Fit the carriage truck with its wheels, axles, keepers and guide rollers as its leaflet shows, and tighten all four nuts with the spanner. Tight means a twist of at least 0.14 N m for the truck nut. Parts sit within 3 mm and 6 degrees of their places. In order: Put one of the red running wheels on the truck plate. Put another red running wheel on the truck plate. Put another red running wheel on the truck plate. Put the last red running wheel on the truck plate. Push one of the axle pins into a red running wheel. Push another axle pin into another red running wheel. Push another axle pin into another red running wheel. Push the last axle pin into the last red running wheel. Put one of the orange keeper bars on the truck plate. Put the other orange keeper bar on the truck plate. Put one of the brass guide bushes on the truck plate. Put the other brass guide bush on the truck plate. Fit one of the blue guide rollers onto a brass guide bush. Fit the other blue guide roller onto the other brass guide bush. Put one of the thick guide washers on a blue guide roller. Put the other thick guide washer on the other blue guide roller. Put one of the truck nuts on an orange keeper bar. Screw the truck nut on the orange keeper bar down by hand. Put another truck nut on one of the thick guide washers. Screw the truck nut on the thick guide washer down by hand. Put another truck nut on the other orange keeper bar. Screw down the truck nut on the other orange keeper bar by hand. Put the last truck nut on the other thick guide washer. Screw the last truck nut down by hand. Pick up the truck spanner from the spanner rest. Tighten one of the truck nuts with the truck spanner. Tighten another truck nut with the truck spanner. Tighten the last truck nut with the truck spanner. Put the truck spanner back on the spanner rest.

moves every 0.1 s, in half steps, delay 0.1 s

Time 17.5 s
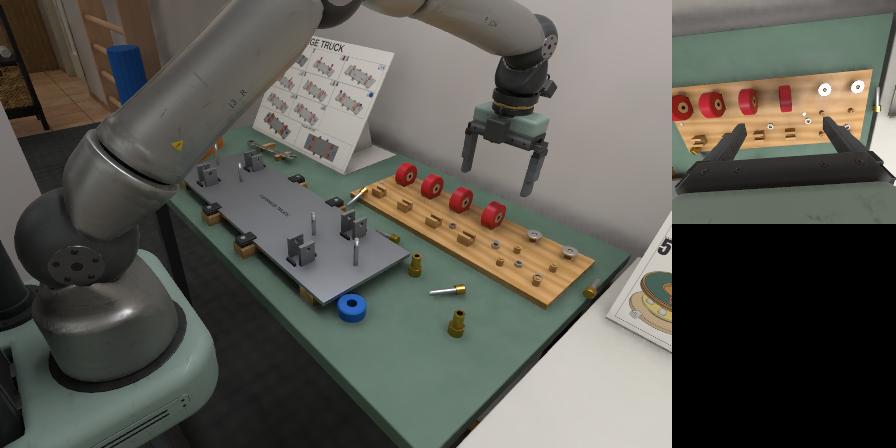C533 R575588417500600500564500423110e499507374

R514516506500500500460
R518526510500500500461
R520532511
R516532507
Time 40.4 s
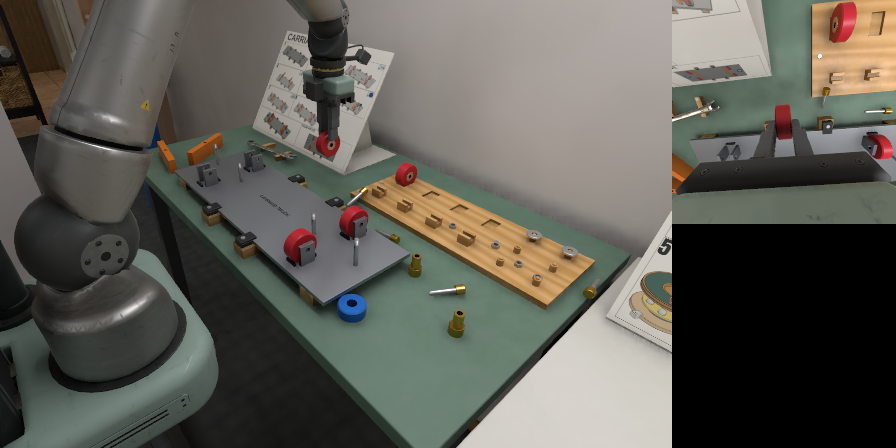C533 R494584463500600500564500423021e461488388

R397494525
R400492525
R400494525
R403494525
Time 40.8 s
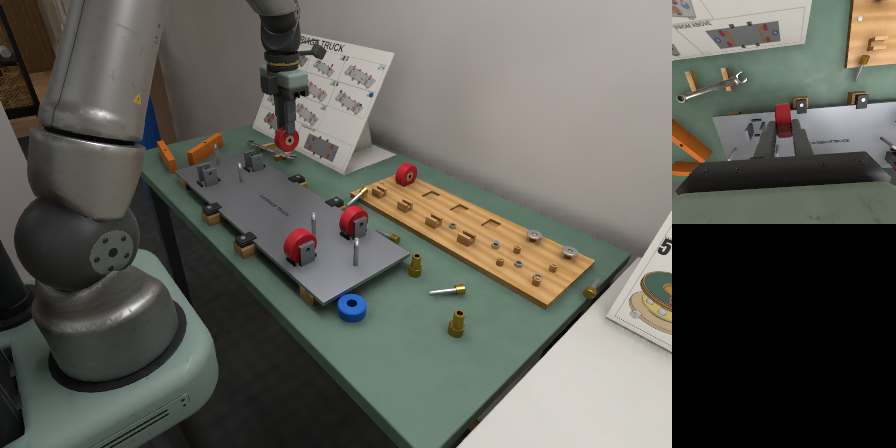C533 R471583469500600500564500423021e453486389

R418498521
R438506515
R463516509
R484522504
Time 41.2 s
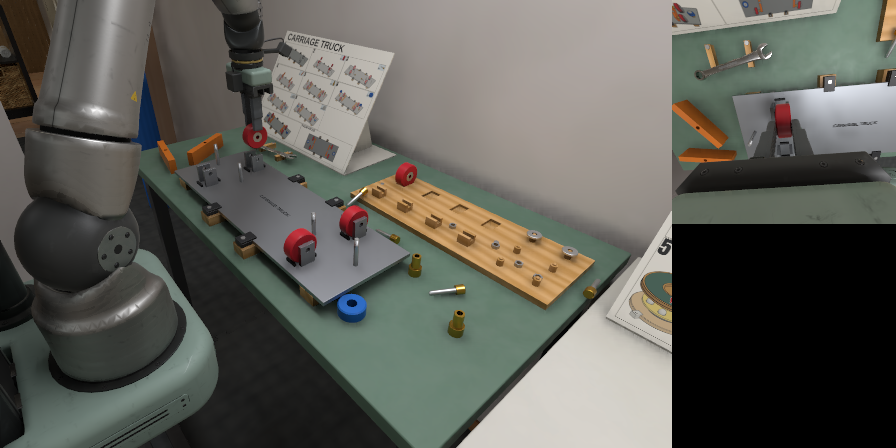C533 R457585472500600500564500423021e448487391

R496516501
hold
hold
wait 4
R500496500
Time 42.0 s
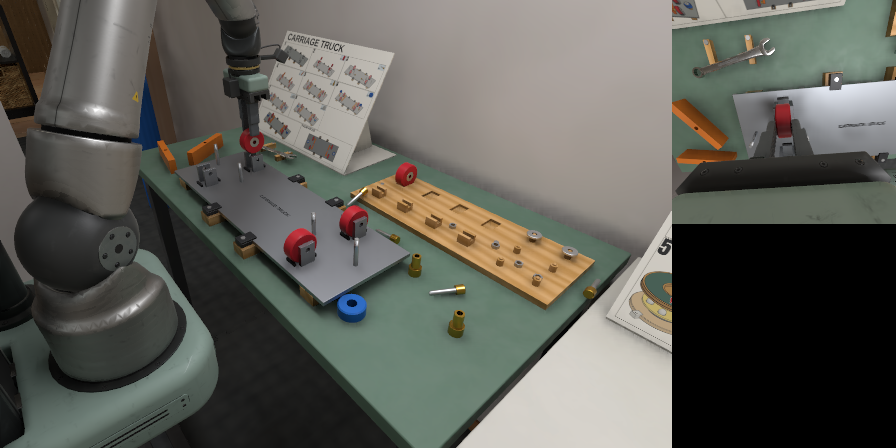C533 R456587472500600500564500423021e448487392

R500494500
R500494500
hold
hold
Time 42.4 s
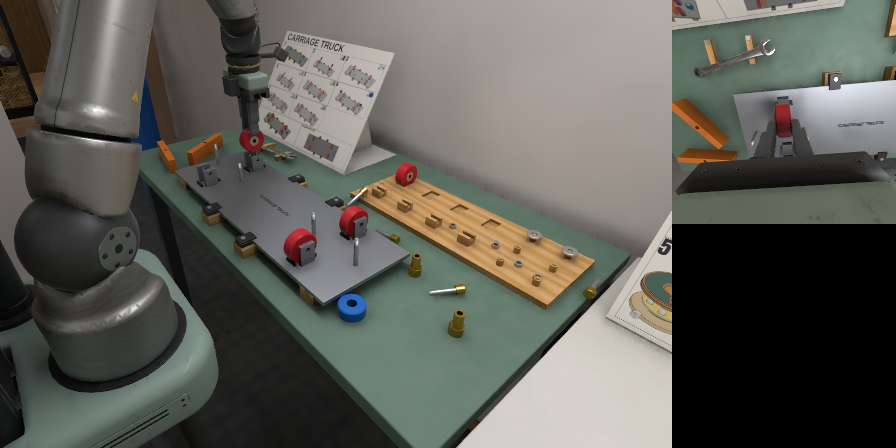C533 R456586472500600500564500423021e448487391

hold
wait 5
R500504500e507502501
R499510499e509504503
R500516500
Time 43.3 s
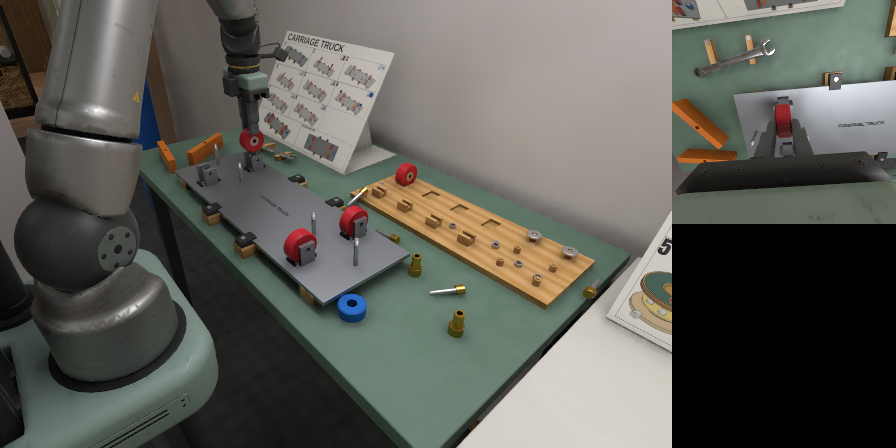C533 R456587472500600500564500423021e449487392

R500518500
R500512500
hold
hold
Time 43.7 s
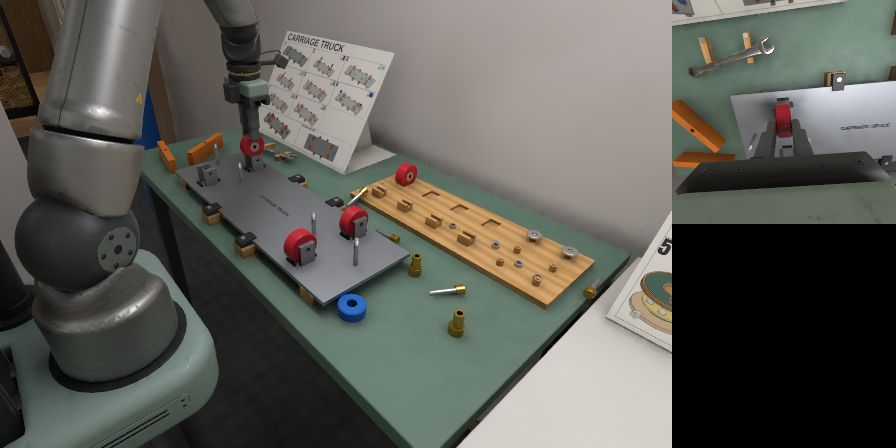C533 R456589472500600500564500423021e450488393

hold
R500508500
R500518500
R500526500
R500528500
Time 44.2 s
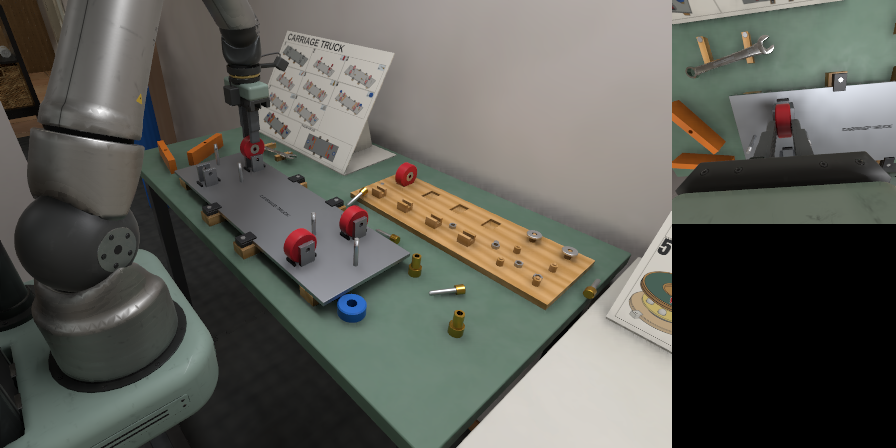C533 R456592472500600500564500423021e450489394

R500526500
R500520500
R500510500
hold
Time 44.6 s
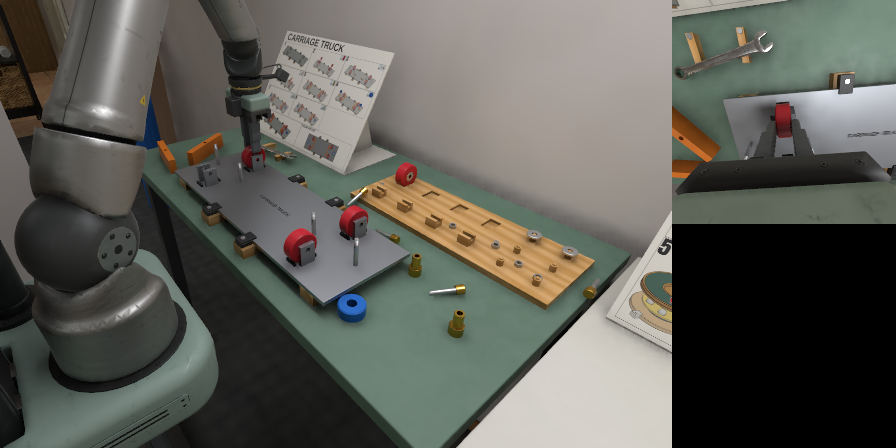C533 R456597472500600500564500423021e450490396

hold
R500502500499500499510
R500502500499500499509
R499502501500500500500
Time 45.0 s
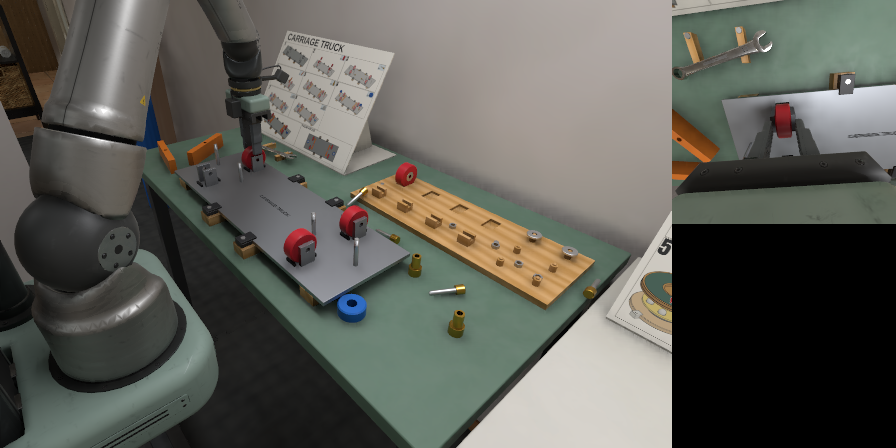C533 R456597472500600500564499423030e450490396

R500500500
hold
hold
R500486500
R506472500
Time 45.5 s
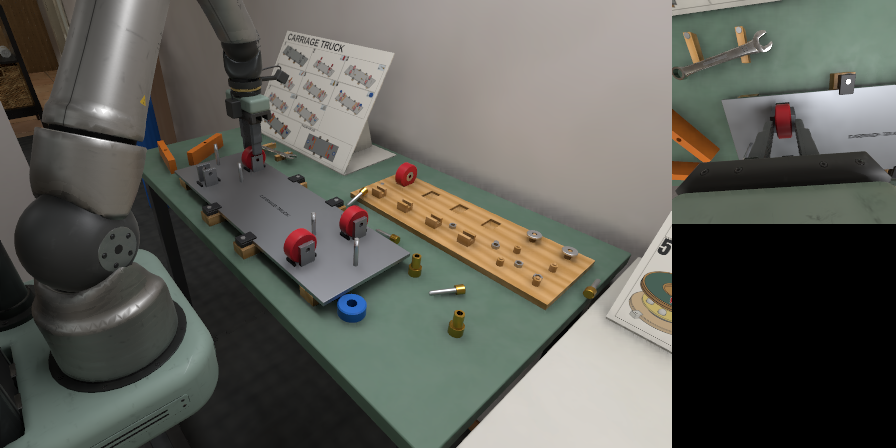C533 R456596472500600500564500423030e450490396

R523470497
R542476494
R566486492
R588494491
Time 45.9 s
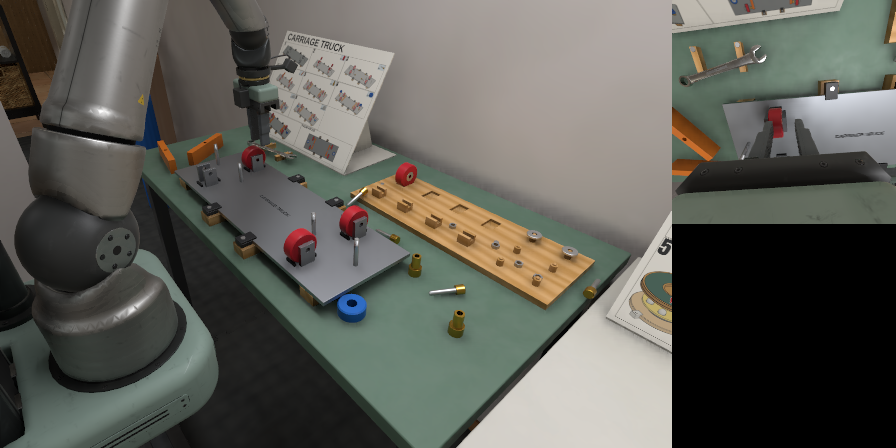C533 R465591471500600500564500423030e453489393

R597500489
R602500488500500500505
R603500489
R602500488
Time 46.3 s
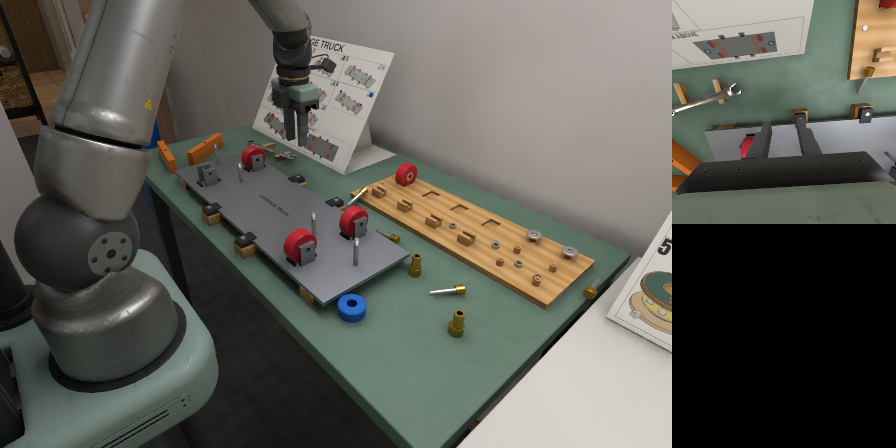C533 R488591469500600500564500423035e461491392

R602500488
R602498488
R602500488
R600500489
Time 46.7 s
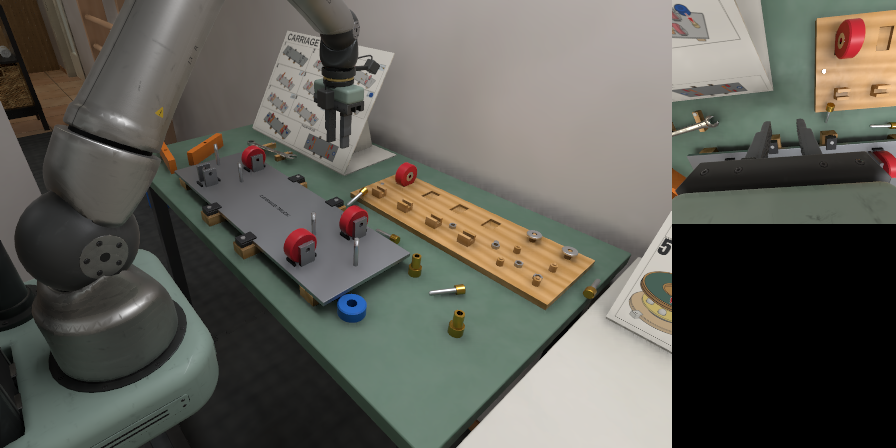C533 R510591466500600500564500423035e471496393

R600500489
R602500488
R597500489
R589500489
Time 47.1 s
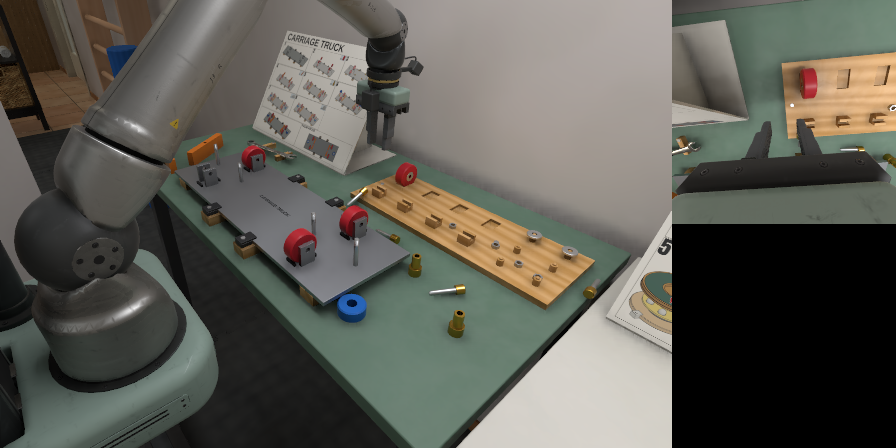C533 R533590464500600500564500423035e482504394

R568510491
R545522494
R524528498
R508528500
